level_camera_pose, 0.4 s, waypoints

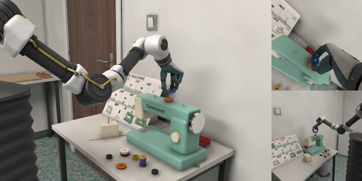R 145 270 1085, 0 100 0, 72 0 69, 34, tips 15 21 124, 24 71 125, 6 70 125, -10 43 56, -22 42 51. Base. Camera 559, 0 24 97, 100 -1 0
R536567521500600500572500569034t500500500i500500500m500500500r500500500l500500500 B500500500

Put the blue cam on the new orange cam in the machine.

R536569521500600500572500569019t501515497i499491498m500493498l501499501
